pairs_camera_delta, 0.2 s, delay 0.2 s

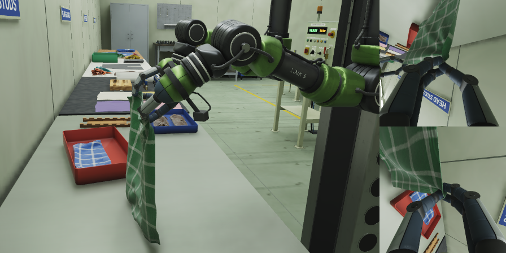R -150 -95 965, -83 54 -10, -48 -80 -35, 0, tips 0 -3 145, 12 6 147, -12 5 147. L -90 -25 695, -59 45 67, -57 35 -74, 0, tips 0 1 145, 12 -8 147, -12 -2 146. Base. Camera 1316, 4 -96 -29

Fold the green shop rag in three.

R: position x=+35 y=+11 z=+11 rotation rx=+0.7 ry=+0.6 rz=-2.0 thumb thumb_x=+0 thumb_y=+23 thumb_z=-15 index index_x=+0 index_y=-19 index_z=-10 middle middle_x=+0 middle_y=-18 middle_z=-10 | L: position x=+34 y=+11 z=+11 rotation rx=-1.8 ry=-1.6 rz=-1.6 grip=+1 thumb thumb_x=+0 thumb_y=-20 thumb_z=-12 index index_x=+0 index_y=+19 index_z=-9 middle middle_x=+0 middle_y=+14 middle_z=-8 | base forward=+0 left=+0 turn_left=+0.0
